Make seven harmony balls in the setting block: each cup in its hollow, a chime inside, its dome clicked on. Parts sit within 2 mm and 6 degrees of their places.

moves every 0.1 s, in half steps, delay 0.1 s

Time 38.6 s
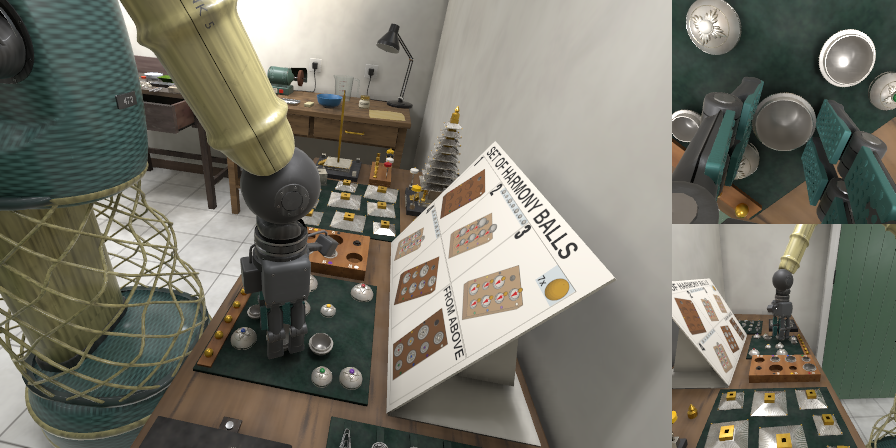C532 R487597333500600500536500407042e431434317

hold
hold
R501486502
R502472503
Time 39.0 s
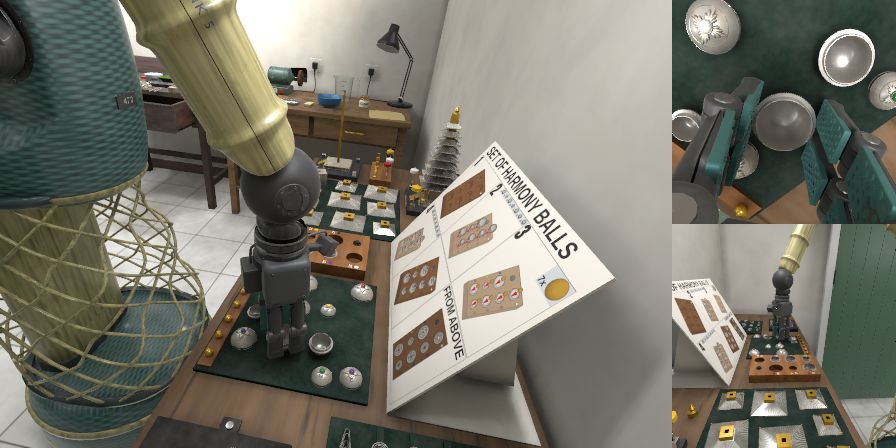C532 R487597333500600500536500407041e431434317

R504460516500494500500e472482491
R508454535500486500500e475482496
R515464560500476500500
R524476583500470500500
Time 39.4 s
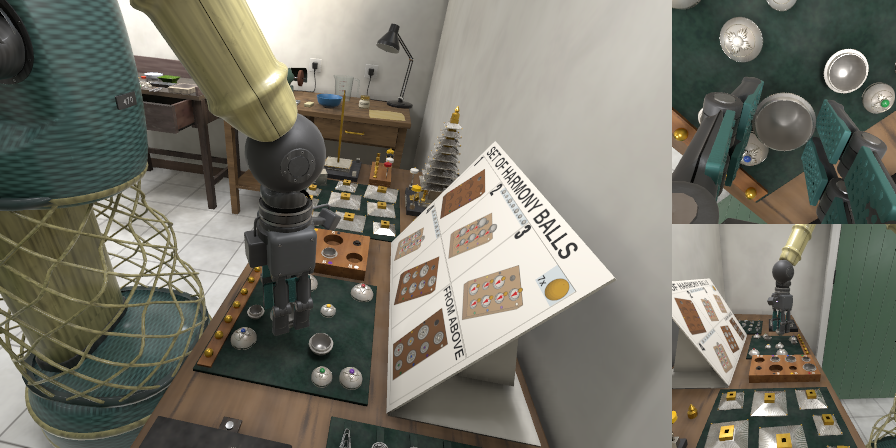C532 R489588338500600500543500410041e426430316

R527486597500470500500
R527492602500472500500
R526496600502474499500e540508542
R528500599503476501500e539514538
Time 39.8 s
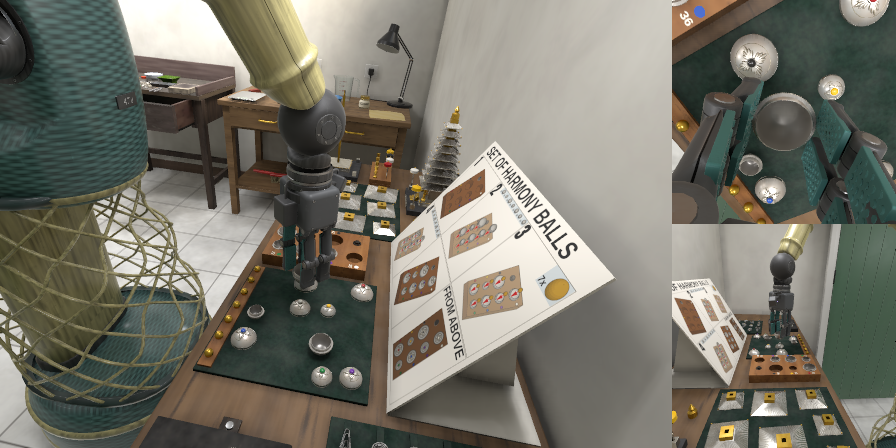C532 R495586359500600499562499422041e433428327

R528502599503476501500e541514544
R528506599502476499500e543516547
R528508599500474500500e544518549
R525510594500472500500e543522547
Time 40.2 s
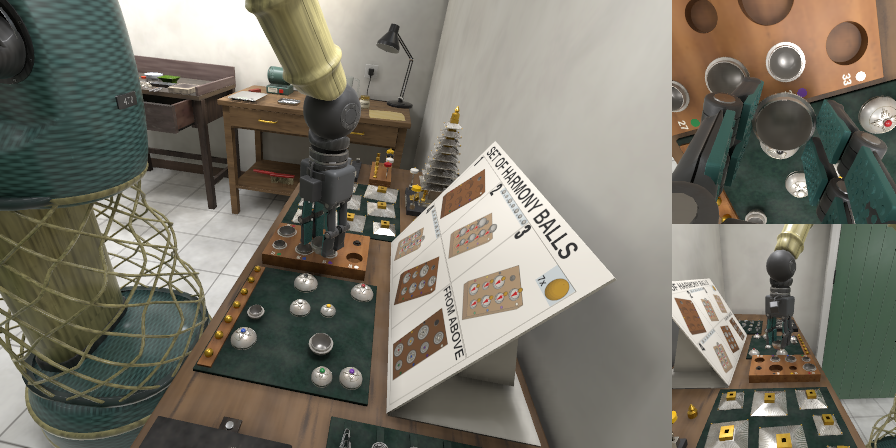C532 R501587381500600499576500435041e442431337

R522512580502474499500e535522538
R516512562502478499500e529520527
R509512541502484499500e521518518
R507508524502492499500e511510512
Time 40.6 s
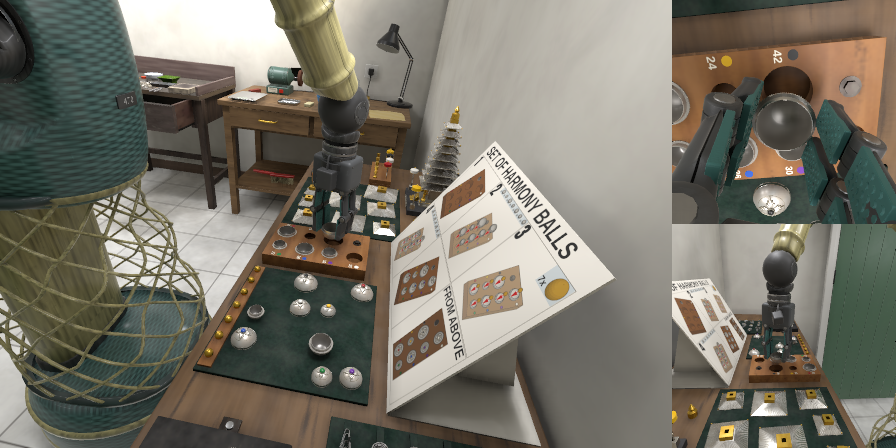C532 R505589398500600500587500451041e451437347

R504504511e505506504
Re503502501
hold
hold
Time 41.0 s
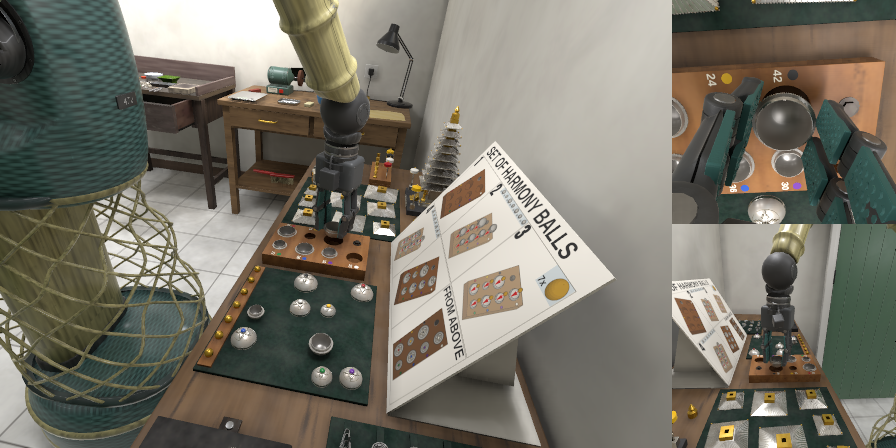C532 R506590399500600500588500452041e452437348

hold
hold
R500508500
R501518497
R502524499
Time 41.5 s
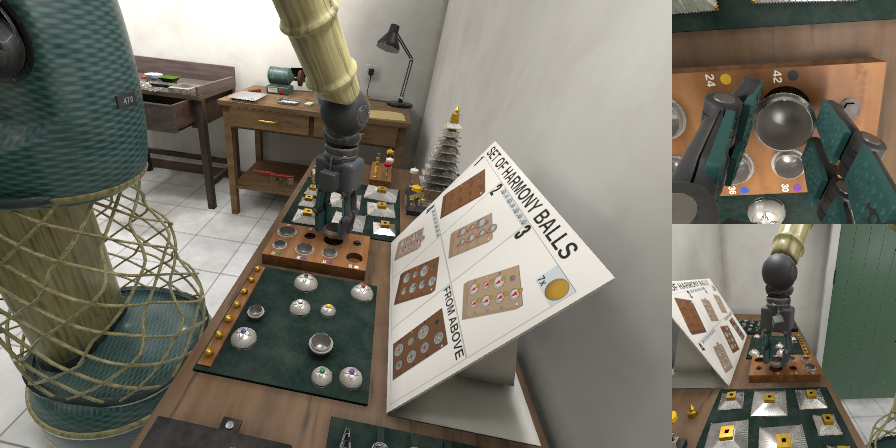C532 R506591399500600500588500452041e452438348

R500522500
R500516500
R500512500499500498510
R500506500499500498504
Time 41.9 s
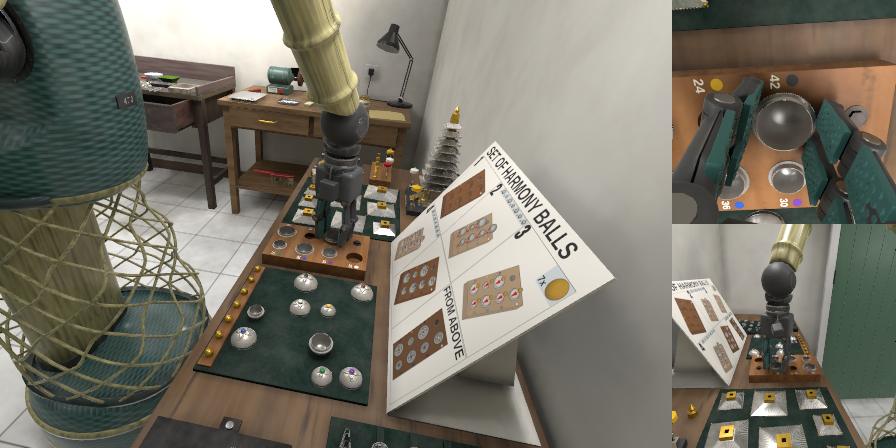C532 R506596399500600500587500452041e455440350

hold
hold
hold
hold
R497488499
